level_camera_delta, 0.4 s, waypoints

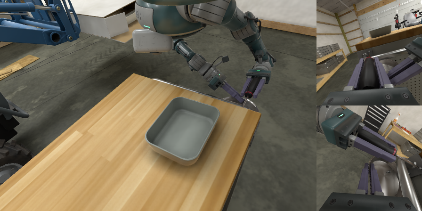R 259 552 563, 68 50 -54, -42 -35 -84, 5. L 269 492 524, -57 -1 -82, -81 18 56, 32. Camera 1395, -9 69 72, 99 14 0

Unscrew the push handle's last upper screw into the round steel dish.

R500499500499500500496 L498501494537501555468
